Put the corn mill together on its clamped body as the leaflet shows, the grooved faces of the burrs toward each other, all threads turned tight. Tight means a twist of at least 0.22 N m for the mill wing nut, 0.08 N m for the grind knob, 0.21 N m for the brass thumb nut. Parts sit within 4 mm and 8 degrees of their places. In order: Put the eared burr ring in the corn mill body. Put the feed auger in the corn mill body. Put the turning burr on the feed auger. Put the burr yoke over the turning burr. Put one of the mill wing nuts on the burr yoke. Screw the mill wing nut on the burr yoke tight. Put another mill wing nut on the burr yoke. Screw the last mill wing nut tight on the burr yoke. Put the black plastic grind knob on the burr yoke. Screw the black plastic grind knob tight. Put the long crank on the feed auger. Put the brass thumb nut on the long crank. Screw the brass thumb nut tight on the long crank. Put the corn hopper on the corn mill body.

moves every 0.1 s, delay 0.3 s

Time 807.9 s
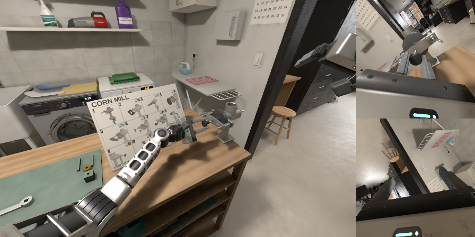C532 R595525349521547586414467539110e607554262 L528587380588500548530578445028e445595291 E514532

L505500503
L505499503
hold
L500500500
hold
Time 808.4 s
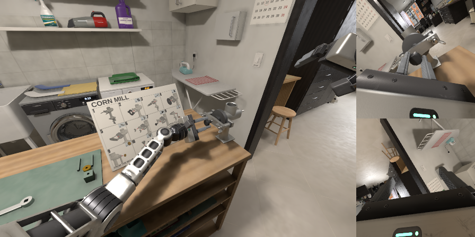C532 R595525349521547586414467539110e607554262 L531587381588500547529578445028e448593292 E514532

hold
hold
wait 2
L500500500521500511500
L500500500542500522500
L500500500551500527500
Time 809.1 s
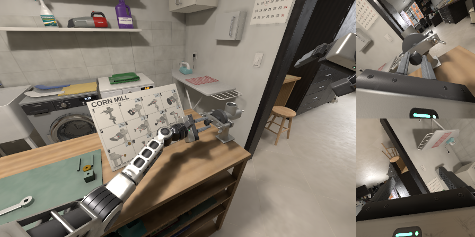C532 R595525349521547586414467539110e607554262 L531587381588500548530578445028e448593292 E514532

L500500500552500527500
L500500500552500527500
L500500500552500527500
L500500500552499527500
L500500500552499527500
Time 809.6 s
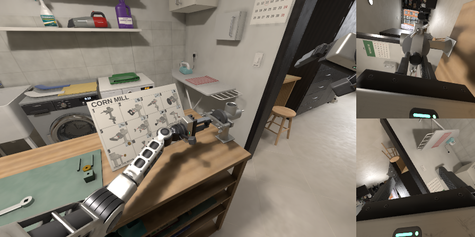C532 R595525349521547586414467539110e607554262 L531587381588499547487596526028e449594291 E514532

L500500500552500527500
L500500500552500528500
L500500500552499528500
L500500500552499528500
L500500500552499528500
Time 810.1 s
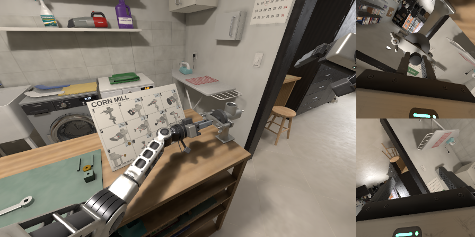C532 R595525349521547586414467539110e607554262 L531587381588499547454520587028e450594291 E514532

L500500500552499527500
L500500500551499527500e497499502
L500500500552499527500
L500500500552499527500
L500500500548499525500
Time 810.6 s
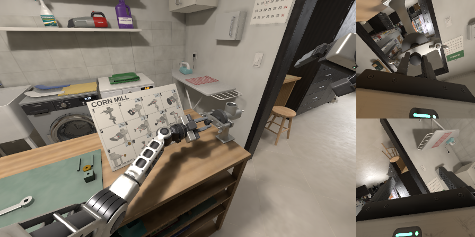C532 R595525349521547586414467539110e607554262 L531587381589499546470423557028e450594291 E514532

L500500500531499516500
L500500500512500506513
L500500500502500501500
hold
hold
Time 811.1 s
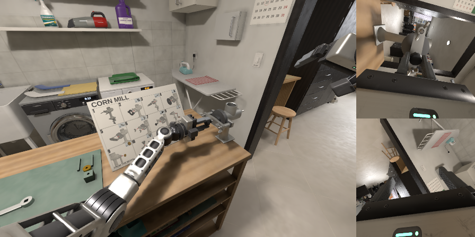C532 R595525349521547586414467539110e607555262 L531587381589500546502400496028e450594291 E514532

L500500500497500498500
L500500500480500489500
L501500500461500480500
L501500500451500475500
L500499500450500474500
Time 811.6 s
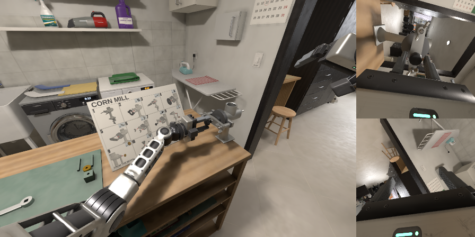C532 R595525349521547586414467539110e607555262 L531587381589500546496400507041e450594291 E514532

L500500500450500473500
L500500500450500473500e498500501
L500500500449500474500
L500500501450500474500
L500500500450500474500
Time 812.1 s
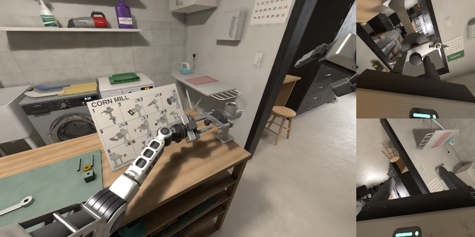C532 R595525349521547586414467539110e607555262 L531587381589499546458455579041e450594291 E514532

L500500500450500473500
L500500500450500473500
L500500500450500473500
L500500500450500474500
L500500500450500474500
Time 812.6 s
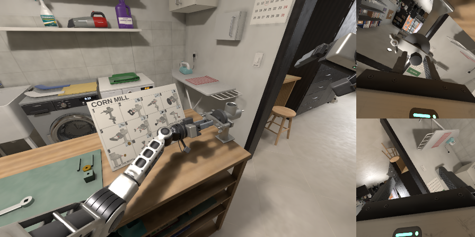C532 R595525349521547586414467539110e607554262 L531587381588499547461554574041e450594291 E514532

L500500500450500473500e497499502
L500499500450500473500
L500500500450501473500
L500500500450501473500
L500500500449500473500
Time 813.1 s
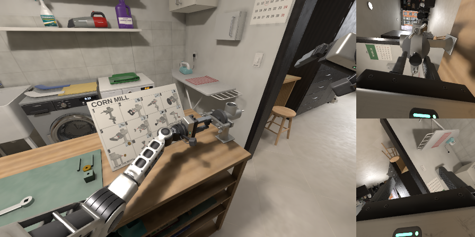C532 R595525349521547586414467539110e607555262 L531587381588500547502600496041e449594291 E514532

L500500500449500474500
L500500500450500474500
L500500500450500473500
L500500500450500473500
L500500500450500473500
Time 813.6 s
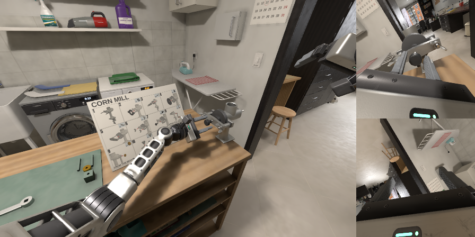C532 R595525349521547586414467539110e607555262 L531587381588500547541547422041e449593292 E514532

L500500500450500474500e495499502
L500500500453500475500
L499500500470500484500
L500500500
hold
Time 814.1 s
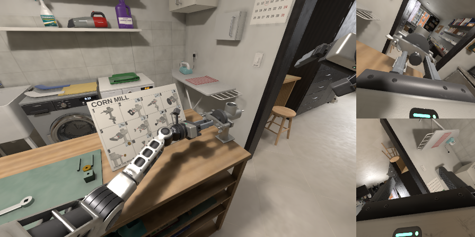C532 R595525349521547586414467539110e607554262 L531587381588500547540449424041e448593292 E514532

L500500500500500500500
L500500500
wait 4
L500499500
hold
hold
L500500500
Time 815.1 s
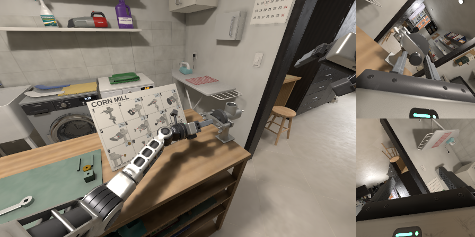C532 R595525349521547586414467539110e607554262 L531587381588500547537439430041e448593292 E514532

hold
L500500500500500500460
hold
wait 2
L500500499511500506500
L501500499531500516500
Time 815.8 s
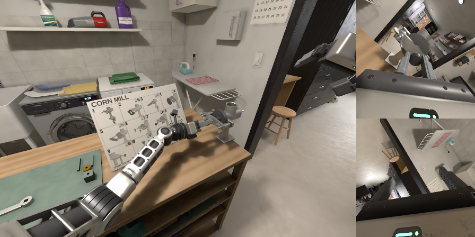C532 R595525349521547586414467539110e607554262 L531587381588500547537439430028e448593292 E514532

L501500499545500524500
L501500499549500526500
L501500499550500526500
L501501499550500527500
L501501499550500527500
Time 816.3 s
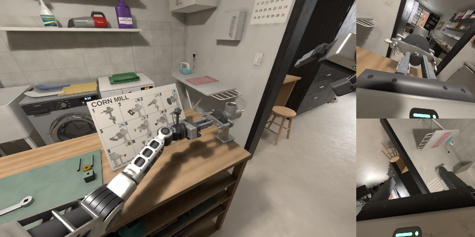C532 R595525349521547586414467539110e607554262 L531587381588500547547498412028e449593292 E514532

L500501499550500526500
L500501500550500526500
L500501500550500527500
L500501500550499527500
L500501500550500526500
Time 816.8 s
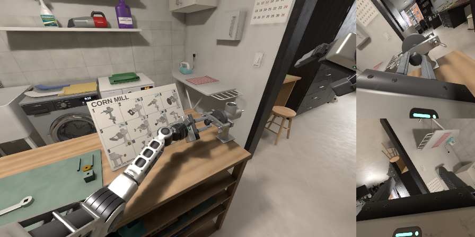C532 R595525349521547586414467539110e607554262 L531587381588500547525585454028e450593291 E514532

L500501500550500526500
L500501500550500527500
L500501501550500527500
L500501501550500526500
L500501501550499526500
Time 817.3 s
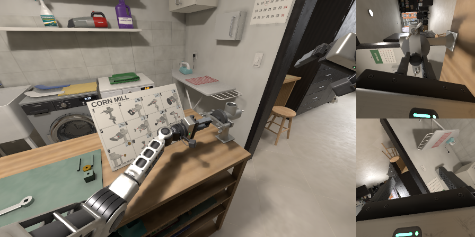C532 R595525349521547586414467539110e607554262 L531587381588500547478588542028e451594291 E514532

L500500501550500526500
L500500501550500527500e497499502
L500500501550499527500
L500500501550499527500
L500500501550500527500
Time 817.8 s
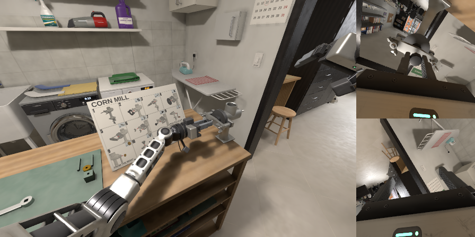C532 R595525349521547586414467539110e607554262 L531587381588499547453505588028e451594291 E514532

L500499501550499527500
L500499501550499526500
L500499500550500526500
L500499500550500526500
L500499500539500520500
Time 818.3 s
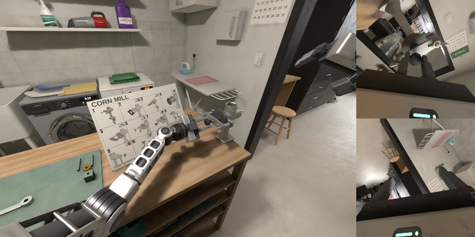C532 R595525349521547586414467539110e607554262 L531587381588500547475416549028e451593291 E514532

L500499500520500510500
L500499500506500503513
hold
hold
hold
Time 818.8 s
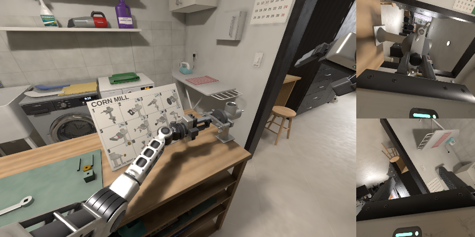C532 R595525349521547586414467539110e607554262 L531587381588500547502400497041e451593291 E514532

L500501500489500494500
L500501500469500484500
L500501499455500476500
L500500499451500474500e498499500
L500500500450500473500
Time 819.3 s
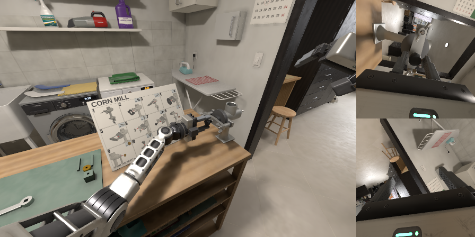C532 R595525349521547586414467539110e607554262 L531587382588500547491402517041e451593291 E514532

L500500501450500473500
L501501500449500473500
L500500499449500474500
L500500499450500474500
L500500500450500473500
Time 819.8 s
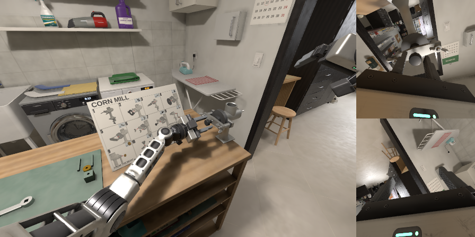C532 R595525349521547586414467539110e607555262 L531587381588500547456467583041e451594291 E514532

L500500500450501473500e498499502
L500500500450501473500
L499500501450500473500
L500500500450500473500
L500500500450500474500
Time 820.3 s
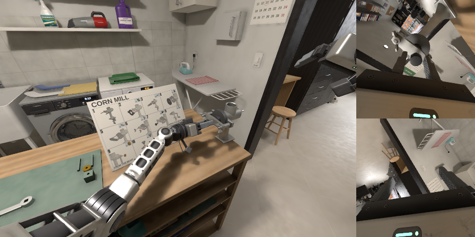C532 R595525349521547586414467539110e607555262 L531587381588500547465564568041e450593291 E514532

L500500500450500474500
L500500500450500473500
L500500500450500473500
L500500500450500473500e497499502
L500499500450500473500
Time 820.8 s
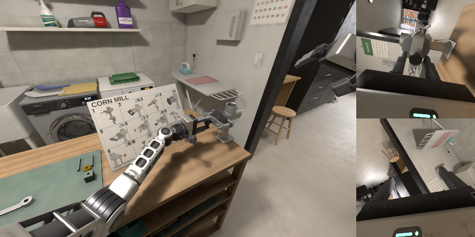C532 R595525349521547586414467539110e607555262 L531587381588500547508599486041e450594291 E514532

L500500500450500473500
L500500500450501473500
L500500500450501474500
L500500500450500474500
L500500500450500474500
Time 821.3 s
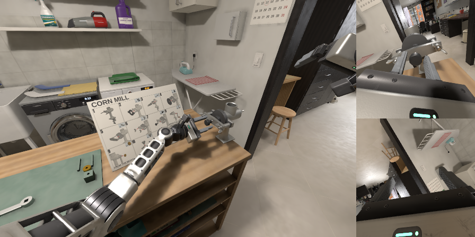C532 R595525349521547586414467539110e607555262 L531587381588499547544535418041e449593292 E514532

L500500500450500473500
L500500500460500479500
L500500500480500489500
hold
hold
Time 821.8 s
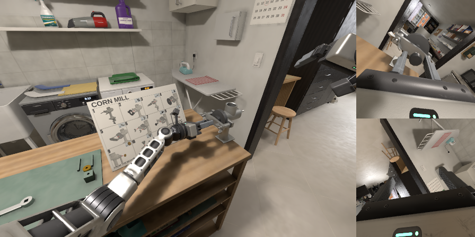C532 R595525349521547586414467539110e607555262 L531587381588500547538442428041e449593292 E514532

L500500500500500501460
hold
hold
hold
L500500500503500501500
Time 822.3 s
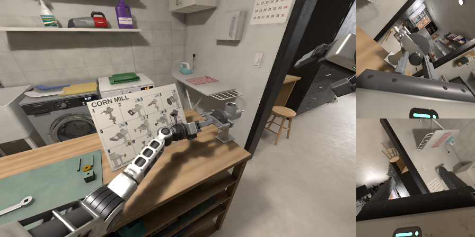C532 R595525349521547586414467539110e607555262 L531587381588500547537438431028e449593292 E514532

L500500500520500510500
L500500500539500521500
L500500500549500526500
L500500500550500526500
L500500500550500526500
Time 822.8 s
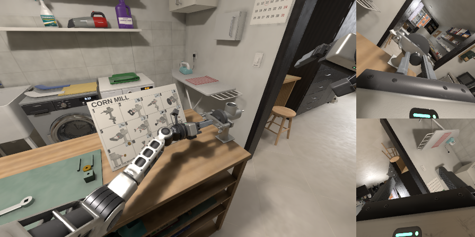C532 R595525349521547586414467539110e607555262 L531587381588500547544466417028e449593292 E514532

L500500499550500526500e498500500
L500500499550500526500
L500500499550500526500
L500500499550500526500
L500500499550500527500
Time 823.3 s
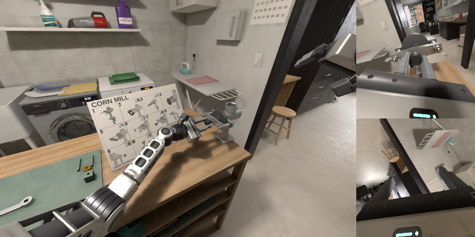C532 R595525349521547586414467539110e607555262 L531587381588500547536564432028e449593292 E514532

L500500499550500527500
L500500499550500526500
L500501499550500526500
L500501499550500527500
L500501499550500527500
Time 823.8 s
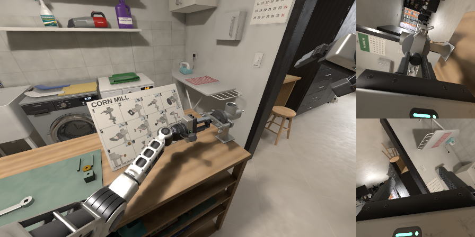C532 R595525349521547586414467539110e607555262 L531587381588500547493599514028e450593291 E514532

L500501499550500526500
L500501499550500527500
L500501499550500527500
L500501499550500527500
L500501499549500527500
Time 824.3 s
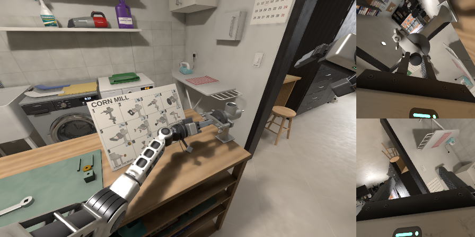C532 R595525349521547586414467539110e607555262 L531587381588499547457537582028e451594291 E514532

L500501500549500527500
L500501500550500527500
L500501500550500527500
L500501500550500527500
L500501500550500526500
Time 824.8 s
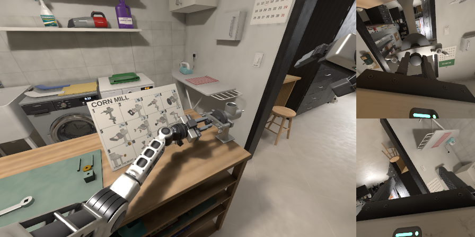C532 R595525349521547586414467539110e607555262 L532587381588500547463439570028e451593291 E514532

L500501500547500525500
L500501500530500516500
L499501500511500506513
hold
hold
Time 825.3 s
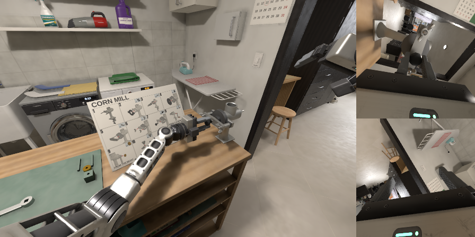C532 R595525349521547586414467539110e607555262 L532587381588500547500400500028e452594291 E514532

hold
L500499500497500498500
L500499500480500489500e497500501
L501499500461500479500
L500499500452500474500
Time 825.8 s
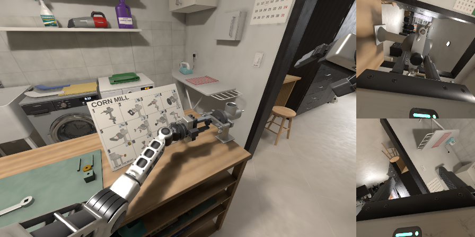C532 R595525349521547586414467539110e607555262 L531588381588500547500400501041e451594291 E514532

L501500500450500473500
L500501500450500474500
L500500500450500474500
L500499500450501473500
L500500499449501473500
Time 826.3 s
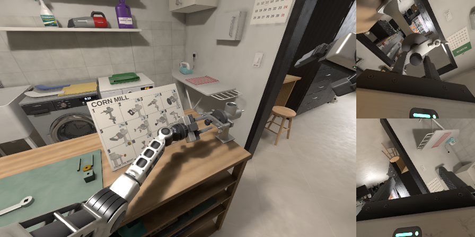C532 R595525349521547586414467539110e607554262 L532587381588500547462441571041e451594291 E514532

L500500500449500473500e496499501
L500500500450500474500
L500500500450500474500
L500500500450500473500
L500500500450500473500
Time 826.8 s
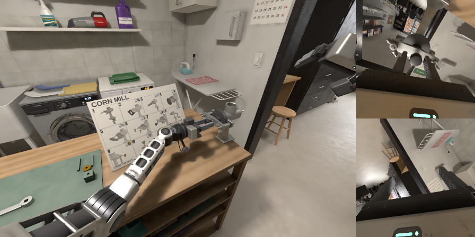C532 R595525349521547586414467539110e607555262 L531587381588499547457540581041e450593291 E514532

L500500500450500473500
L500500500450500473500
L500500500450500473500
L500500500450501473500
L500500500450501473500
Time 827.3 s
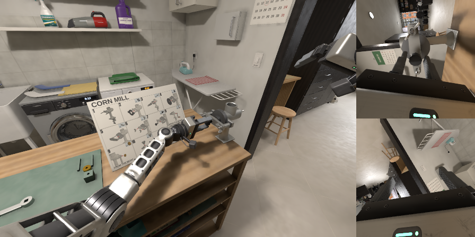C532 R595525349521547586414467539110e607555262 L531587381588499547495599511041e450594291 E514532

L500500500450500474500e495499502
L500500500450500474500
L499500500450500473500
L500500500450500473500
L500500500450500474500
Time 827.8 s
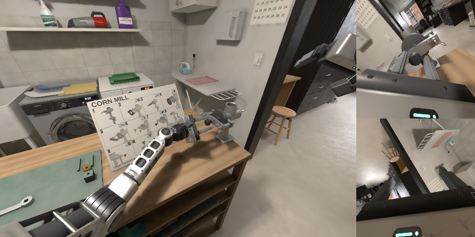C532 R595525349521547586414467539110e607555262 L531587381588500547538561430041e449593292 E514532

L500500500450500474500
L500500500450500473500
L500500500453500475500
L500500500470500484500
L500500500489500494500
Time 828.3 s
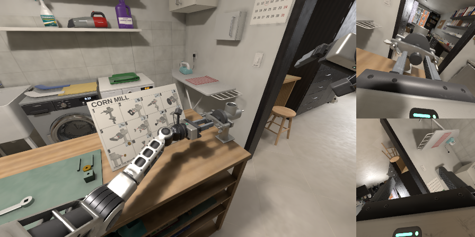C532 R595525349521547586414467539110e607555262 L531587381588500547544463418041e449593292 E514532

L500500499498500499500
hold
L500500500
L500500500500500500460
hold
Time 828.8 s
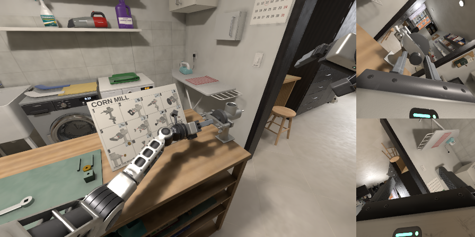C532 R595525349521547586414467539110e607555262 L531587381588500547537436432041e448593292 E514532

hold
hold
L500500500504500502500
L500500500521500511500
L500500501539500521500
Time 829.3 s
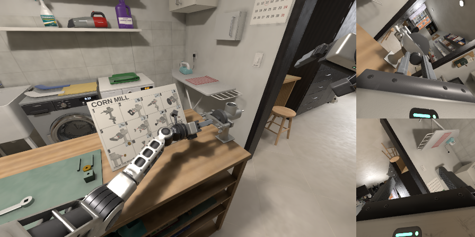C532 R595525349521547586414467539110e607555262 L531587381588500547537436432028e448593292 E514532

L500500501548500526500
L500500501550500526500
L500500501550500526500e500500501
L500500501551500527500
L500500501551500527500
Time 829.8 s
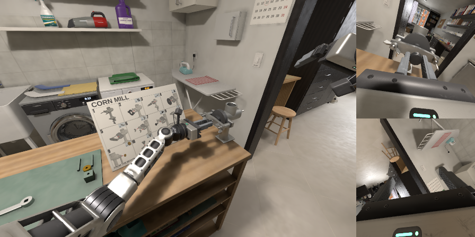C532 R595525349521547586414467539110e607555262 L531587381588500547547505412028e449593292 E514532

L500500501550500527500
L500500501550499527500
L500500501551499527500
L500500500551500527500
L500500500550500527500
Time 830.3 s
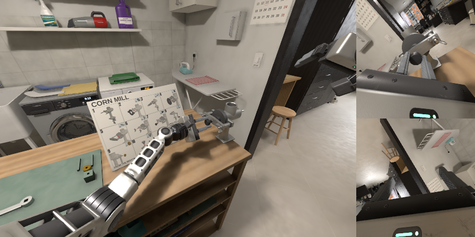C532 R595525349521547586414467539110e607554262 L531587382588499547522589460028e450593292 E514532

L501500500550500527500
L501500500550500527500
L501500500550500527500
L500500500551500527500
L500500500551500527500
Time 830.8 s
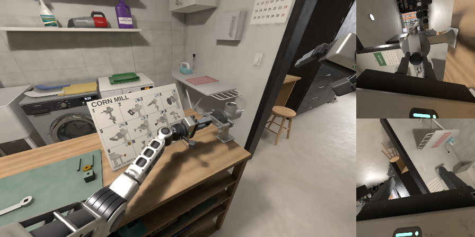C532 R595525349521547586414467539110e607554262 L531587382588499547475584548028e451593291 E514532

L501500500550500527500
L501500500550500527500
L501500500550500527500
L500500500551500526500
L500500500551500526500
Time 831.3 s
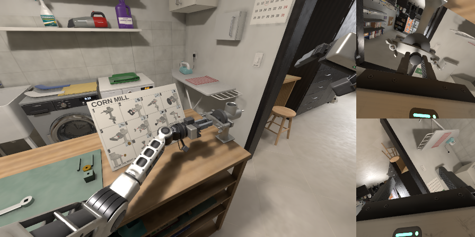C532 R595525349521547586414467539110e607554262 L532587381589500546454495589028e451593291 E514532

L500500500550499527500
L501500500550499527500
L500500500551500527500
L500500500547500525500
L500500500530500516500
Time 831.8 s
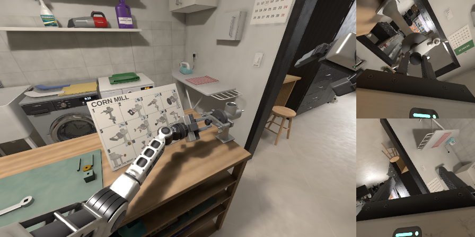C532 R595525349521547586414467539110e607554262 L532587381589500547479411541028e451593291 E514532

L500500500512500506513
hold
hold
hold
L500500500496500498500
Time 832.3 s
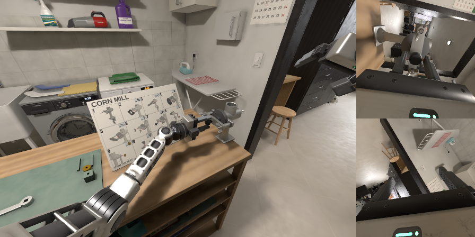C532 R595525349521547586414467539110e607554262 L532587381588500547502400496041e451594291 E514532

L500500501479500489500
L500500501461500479500e498499501
L500500500452500474500
L500501500451500474500
L501500500450500474500
L501500500450500473500
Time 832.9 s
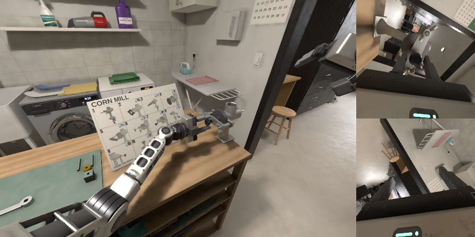C532 R595525349521547586414467539110e607554262 L532587381588500547482408534041e451593291 E514532

L500500500450500473500
L500501500450500474500
L499500501450500474500
L500499501450500473500
L500500500450500473500e497499501
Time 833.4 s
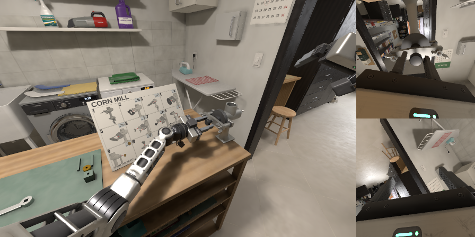C532 R595525349521547586414467539110e607554262 L532587381588500547454486587041e452593291 E514532

L500500500450500474500
L499500500450500474500
L500500500450500473500
L500500500450500473500
L501500499450500473500
